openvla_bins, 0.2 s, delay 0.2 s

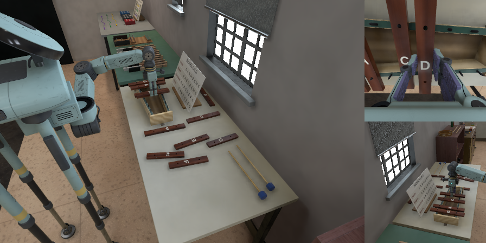R -186 -190 1353, 1 77 63, 34 59 -73, 31. Base. Camera 819, -1 -77 -63

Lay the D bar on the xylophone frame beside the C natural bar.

128 131 131 128 128 128 1 128 128 128
